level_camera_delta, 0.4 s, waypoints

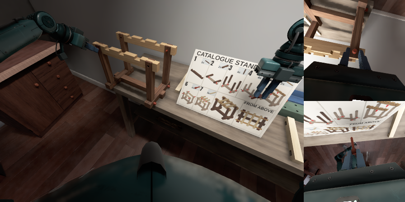R 402 327 327, -7 98 -18, 93 0 -38, 13. L -284 281 594, 38 70 61, -85 0 53, 26. Base. Head 0 48. Camera 1349, 0 74 67, 100 0 0

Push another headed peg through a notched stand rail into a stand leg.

R352490505526517496487 L471469437505541535501 B500500500 E500499
